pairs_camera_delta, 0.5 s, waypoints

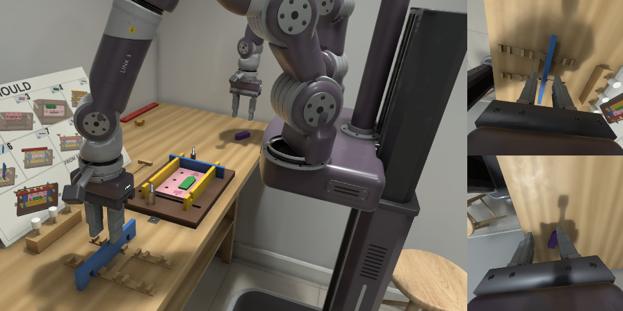R 32 -139 1177, -9 90 43, -95 -21 24, 46. L -234 139 635, -10 90 43, -95 -22 24, 32. Base. Camera 494, 9 -90 -43

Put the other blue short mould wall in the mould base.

R: position x=+0 y=+0 z=+1 | L: position x=-3 y=+29 z=+21 rotation rx=-0.1 ry=+0.9 rz=+0.4 | base forward=+0 left=+0 turn_left=+0.0
